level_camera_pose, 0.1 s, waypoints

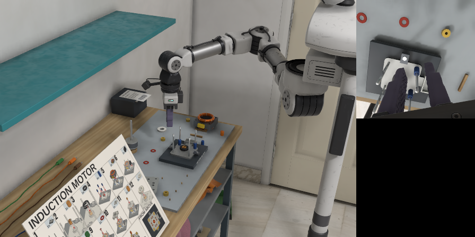R -13 787 1507, 0 100 -1, -7 1 100, 26. Base. Camera 1733, 1 46 89, 100 -2 0
R497697627500600499493501600026 B500500500

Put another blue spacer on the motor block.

R485701630500600499470501595026
